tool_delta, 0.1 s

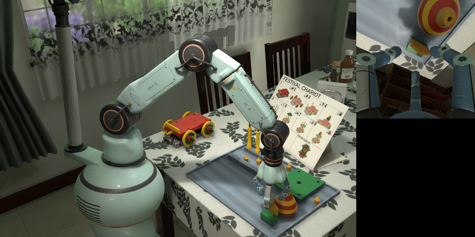R 259 852 988, -1 100 1, 60 1 -80, 58, tips 0 -37 147, 32 18 147, -32 19 147. Base. Camera 961, -3 47 88, 100 6 0

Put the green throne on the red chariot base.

R500501508499500500501t500500500i500500500m500500500
